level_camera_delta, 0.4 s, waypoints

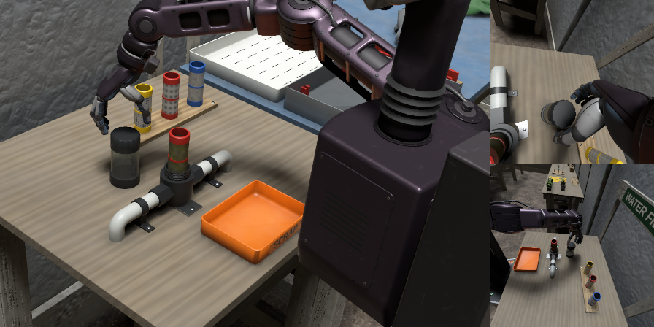R -152 637 1064, 30 95 2, -95 30 -7, 66, tips 13 0 104, 18 79 105, 3 79 105, -11 79 102, -23 80 90. Camera 765, 6 55 83, 99 -11 0

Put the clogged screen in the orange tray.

R529442491487548522501t500500500i500500500m500500500r500500500l500501501
